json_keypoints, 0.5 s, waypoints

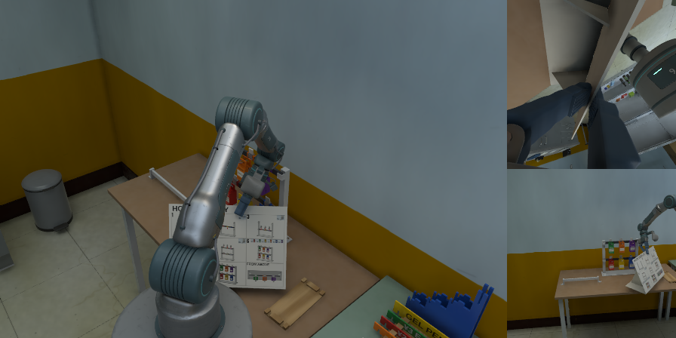R 515 162 289, -54 18 -82, -80 -41 44, 2. Base. Camera -479 -482 1240, 72 43 -55, 51 -86 1
{"arm": {"points": [579.7, 140.2, 387.2, 523.6, 166.5, 283.9, 505.6, 157.4, 293.7]}, "base": [0.0, 0.0, 0.000]}

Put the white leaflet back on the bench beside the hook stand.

{"arm": {"points": [607.6, 106.6, 377.1, 571.6, 163.4, 277.3, 554.1, 165.6, 286.8]}, "base": [0.2, -0.2, 0.000]}
